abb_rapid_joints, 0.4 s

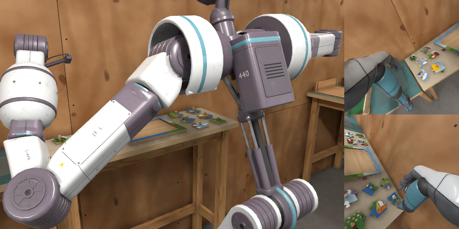R joints 102 81 -78 115 91 -53 -2, 644 -375 206, 3 2 -100, 82 58 4, 33, tips 22 31 153, 33 85 155, 9 85 154. L joints 7 53 47 136 70 -96 13, 448 490 235, 1 -1 -100, -100 7 -1, 119, tips 21 14 152, 33 -129 154, 9 -130 154. Torso joints 479. Base. Camera -664 705 552, 79 -53 -31, -56 -83 -1
T_ROB_R: MoveAbsJ [102.0,81.1,-78.0,114.8,90.6,-52.7,-2.2], vmax, fine, tool0;
T_ROB_R: g_MoveTo 33.5;
T_ROB_R: Set_thumb [21.5,31.0,152.8];
T_ROB_R: Set_index [33.4,84.5,154.8];
T_ROB_R: Set_middle [8.8,85.3,154.3];
T_ROB_L: MoveAbsJ [7.4,53.0,46.8,135.8,69.6,-95.8,12.9], vmax, fine, tool0;
T_ROB_L: g_MoveTo 119.0;
T_ROB_L: Set_thumb [21.3,13.7,151.9];
T_ROB_L: Set_index [33.1,-129.4,153.7];
T_ROB_L: Set_middle [8.9,-130.1,154.5];
Set_torso [479.2];
Set_base [0.0,0.0,0.0];

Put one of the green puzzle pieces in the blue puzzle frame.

T_ROB_R: MoveAbsJ [102.1,81.1,-77.9,114.8,90.6,-52.7,-2.3], vmax, fine, tool0;
T_ROB_R: g_MoveTo 33.7;
T_ROB_R: Set_thumb [21.7,30.9,152.8];
T_ROB_R: Set_index [33.4,84.8,154.9];
T_ROB_R: Set_middle [8.8,85.5,154.4];
T_ROB_L: MoveAbsJ [13.7,55.2,38.3,134.0,71.4,-92.2,11.5], vmax, fine, tool0;
T_ROB_L: Set_thumb [21.4,13.5,151.9];
T_ROB_L: Set_index [33.0,-129.5,153.6];
T_ROB_L: Set_middle [8.4,-130.1,154.5];
Set_base [-0.1,-0.1,0.0];
